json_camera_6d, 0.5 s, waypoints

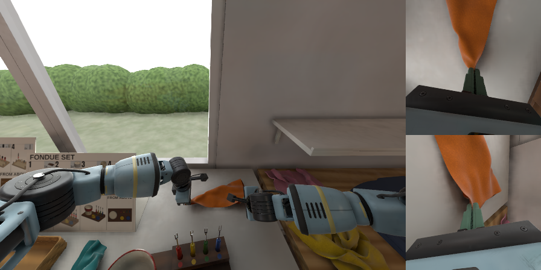R 189 286 593, 5 36 93, -2 -93 36, 2. L -64 287 589, 10 80 60, 1 60 -80, 2. Base. Head 0 29. Camera 576, 0 -88 -48
{"right": {"position": [0.189, 0.286, 0.593], "rotation": [-0.998, 0.038, 0.041, -0.020, -0.932, 0.362], "gripper": 0.002}, "left": {"position": [-0.064, 0.287, 0.589], "rotation": [0.995, -0.084, -0.050, 0.011, 0.598, -0.802], "gripper": 0.002}, "base": [0.000, 0.000, 0.000], "head": [0.000, 0.499]}

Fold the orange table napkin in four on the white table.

{"right": {"position": [0.189, 0.282, 0.596], "rotation": [-0.998, 0.038, 0.042, -0.020, -0.932, 0.362], "gripper": 0.014}, "left": {"position": [-0.064, 0.288, 0.589], "rotation": [0.995, -0.084, -0.050, 0.010, 0.597, -0.802], "gripper": 0.000}, "base": [0.000, 0.000, 0.000], "head": [0.002, 0.500]}
